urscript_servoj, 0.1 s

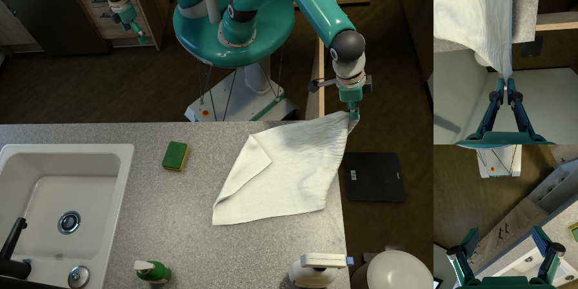R joints -42 36 77 -15 81 46, 435 59 1078, 0 0 -100, 0 100 0, 96. L joints 73 19 63 -16 67 55, 162 763 1031, -9 25 -96, -82 -57 -7, 5. Torso joints 516. Camera 701 983 1821, -22 -46 -86, -75 64 -15
servoj([-0.7301, 0.6313, 1.3375, -0.2613, 1.4172, 0.8021]) # right
rq_move(0) # right
servoj([1.2737, 0.3274, 1.1004, -0.2798, 1.1648, 0.9651]) # left
rq_move(241) # left
set_torso([0.516])

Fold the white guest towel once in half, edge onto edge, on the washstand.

servoj([1.2468, 0.3227, 0.9637, -0.2709, 1.2280, 0.9547]) # left
rq_move(237) # left
